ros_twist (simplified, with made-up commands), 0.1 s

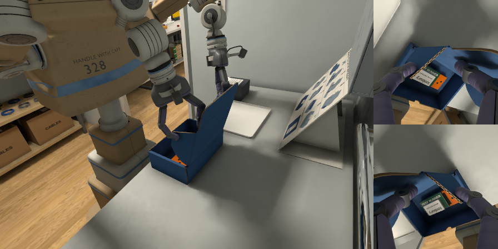R 507 -103 205, 23 15 -96, -59 -77 -26, 53, tips 0 -34 146, 0 36 147. L 507 96 208, 24 -20 -95, 61 -73 31, 54, tips 0 35 146, 0 -36 147. Base. Camera 799 -472 525, -52 66 -54, 81 57 -8

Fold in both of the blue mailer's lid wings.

right_twist: {linear: {x: -0.001, y: -0.001, z: 0.011}, angular: {x: 1.62, y: -0.05, z: -0.16}}
right_gripper: {position: 0.055}
right_thumb: {thumb_x: 0.000, thumb_y: 0.000, thumb_z: 0.000}
right_index: {index_x: 0.000, index_y: 0.000, index_z: 0.000}
left_twist: {linear: {x: 0.000, y: 0.031, z: 0.008}, angular: {x: -1.61, y: -0.04, z: 0.18}}
left_gripper: {position: 0.056}
left_thumb: {thumb_x: 0.000, thumb_y: 0.000, thumb_z: 0.000}
left_index: {index_x: 0.000, index_y: 0.000, index_z: 0.000}
cmd_vel: {linear: {x: 0.000, y: 0.000}, angular: {z: 0.00}}
